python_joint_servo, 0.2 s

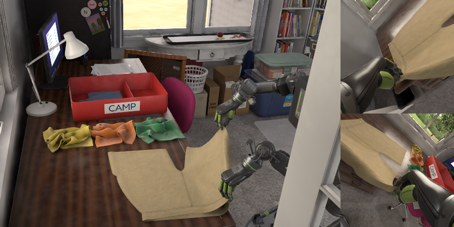R joints 57 41 -52 133 44 -105 66, 418 -139 134, 0 1 -100, 100 4 0, 0, tips 16 47 121, 24 58 126, 3 55 125, -12 49 122, -28 51 110. L joints 41 53 -35 113 44 -83 41, 507 282 83, 0 -1 -100, -100 -2 0, 0, tips 13 -49 121, 27 -53 125, 4 -58 127, -12 -49 122, -28 -51 109. Torso joints 334. Base. Camera 911 1306 956, -14 -88 -45, -99 13 5
right.servo_j([1.002, 0.720, -0.899, 2.330, 0.766, -1.839, 1.145])
right.gripper.move(0.000)
right.move_thumb(0.016, 0.047, 0.121)
right.move_index(0.024, 0.058, 0.126)
right.move_middle(0.003, 0.055, 0.125)
right.move_ring(-0.012, 0.049, 0.122)
right.move_little(-0.028, 0.051, 0.110)
left.servo_j([0.721, 0.931, -0.613, 1.971, 0.773, -1.442, 0.710])
left.gripper.move(0.000)
left.move_thumb(0.013, -0.049, 0.121)
left.move_index(0.027, -0.053, 0.125)
left.move_middle(0.004, -0.058, 0.127)
left.move_ring(-0.012, -0.049, 0.122)
left.move_little(-0.028, -0.051, 0.109)
torso.move(0.334)
base.move(0.000, 0.000, 0.000)

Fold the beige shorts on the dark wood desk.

right.servo_j([1.173, 0.724, -0.951, 2.235, 0.886, -1.811, 1.146])
right.move_thumb(0.019, 0.072, 0.107)
right.move_index(0.019, 0.035, 0.116)
right.move_middle(0.004, 0.046, 0.121)
left.servo_j([0.792, 0.900, -0.614, 1.924, 0.795, -1.482, 0.677])
left.move_thumb(0.019, -0.073, 0.107)
left.move_index(0.019, -0.036, 0.117)
left.move_middle(0.005, -0.044, 0.120)
left.move_ring(-0.012, -0.050, 0.122)
